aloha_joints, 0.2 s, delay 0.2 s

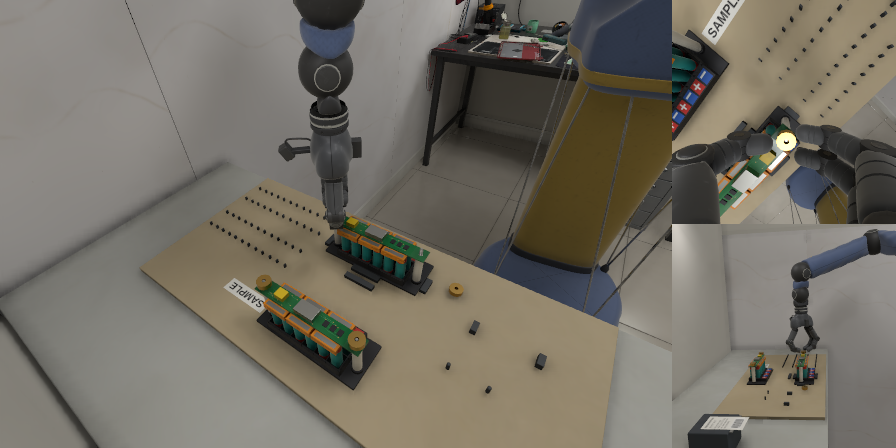R joints 110 63 -125 98 -72 7 -87, 719 -561 107, 0 0 -100, -87 -49 0, 25, tips 0 -24 159, 15 23 160, -15 24 160. Torso joints 714. Base. Camera 1147 -312 529, -64 -37 -67, -46 88 -5
[1.926, 1.098, -2.188, 1.703, -1.258, 0.116, -1.510, 0.16, 0.000, -0.024, 0.159, 0.015, 0.023, 0.160, -0.015, 0.024, 0.160, 0.714, 0.000, 0.000, 0.000]

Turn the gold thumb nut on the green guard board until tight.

[1.974, 1.084, -2.257, 1.714, -1.229, 0.134, -2.281, 0.16, 0.000, -0.025, 0.159, 0.015, 0.024, 0.160, -0.015, 0.023, 0.160, 0.712, 0.000, 0.000, 0.000]
